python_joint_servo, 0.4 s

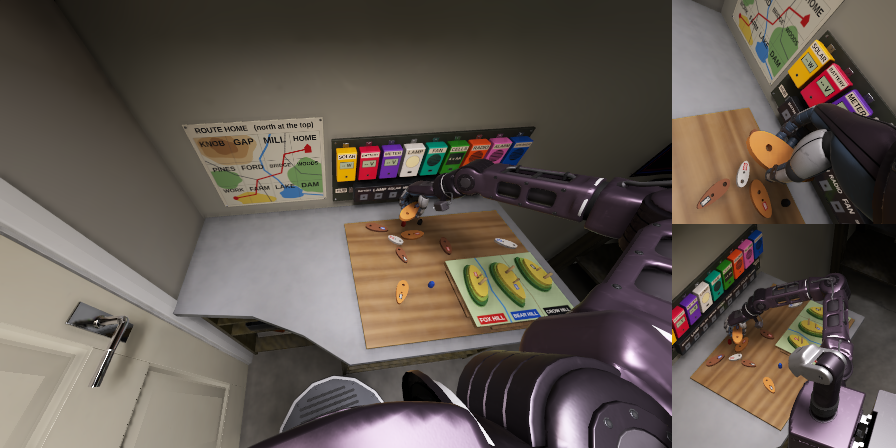R joints 104 79 -123 98 93 -32 -3, 487 -363 216, 2 2 -100, 94 35 2, 33, tips 10 17 107, 20 63 105, 2 63 105, -11 72 102, -23 73 92. Torso joints 788. Base. Head -17 50. Camera 124 -26 685, 62 -19 -77, -29 -96 0
arm.servo_j([1.807, 1.372, -2.153, 1.710, 1.619, -0.550, -0.060])
arm.gripper.move(0.033)
arm.move_thumb(0.010, 0.017, 0.107)
arm.move_index(0.020, 0.063, 0.105)
arm.move_middle(0.002, 0.063, 0.105)
arm.move_ring(-0.011, 0.072, 0.102)
arm.move_little(-0.023, 0.073, 0.092)
torso.move(0.788)
base.move(0.000, 0.000, 0.000)
head.move(-0.297, 0.871)

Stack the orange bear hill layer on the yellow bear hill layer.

arm.servo_j([1.795, 1.517, -2.150, 1.823, 1.202, -0.589, 0.483])
arm.gripper.move(0.018)
arm.move_thumb(0.011, 0.042, 0.101)
arm.move_index(0.020, 0.053, 0.103)
arm.move_middle(0.003, 0.052, 0.101)
torso.move(0.786)
